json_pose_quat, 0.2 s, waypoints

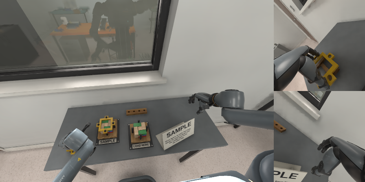R 449 -405 994, -1 1 -100, 100 -1 -1, 62, tips 16 8 123, 27 86 125, 6 86 125, -13 40 66. L 381 326 844, 1 -1 -100, -33 -94 1, 61, tips 16 6 124, 28 -98 126, 6 -44 69, -13 -40 61. Base. Camera 130 -10 1517, 68 -9 -72, -13 -99 0
{"right": {"position": [0.449, -0.405, 0.994], "rotation": [0.004, -0.709, -0.705, 0.000], "gripper": 0.062, "thumb": [0.016, 0.008, 0.123], "index": [0.027, 0.086, 0.125], "middle": [0.006, 0.086, 0.125], "ring": [-0.013, 0.040, 0.066]}, "left": {"position": [0.381, 0.326, 0.844], "rotation": [0.004, 0.986, -0.166, 0.005], "gripper": 0.061, "thumb": [0.016, 0.006, 0.124], "index": [0.028, -0.098, 0.126], "middle": [0.006, -0.044, 0.069], "ring": [-0.013, -0.040, 0.061]}, "base": [0.000, 0.000, 0.000]}

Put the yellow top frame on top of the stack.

{"right": {"thumb": [0.016, 0.007, 0.123], "middle": [0.006, 0.087, 0.125], "ring": [-0.013, 0.041, 0.066]}, "left": {"position": [0.382, 0.310, 0.882], "rotation": [0.004, 0.976, -0.217, 0.004], "gripper": 0.046, "thumb": [0.018, -0.008, 0.126], "index": [0.027, -0.083, 0.128], "middle": [0.006, -0.044, 0.067], "ring": [-0.013, -0.040, 0.059]}}
